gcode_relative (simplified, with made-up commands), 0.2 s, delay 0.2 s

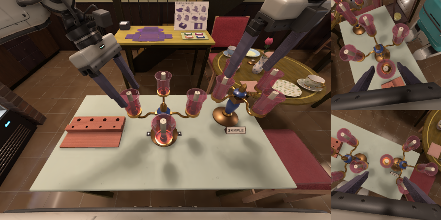R 473 -252 356, 14 4 -99, 27 -96 0, 128. L 447 122 278, -9 -37 -93, -97 25 0, 83. Base. Head 0 50. Camera 147 0 553, 64 0 -77, 0 -100 0

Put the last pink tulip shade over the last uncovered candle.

T2 G91 G1 X5.1 Y38.2 Z9.3 A-0.1 B-0.1 C0.0 S122.5
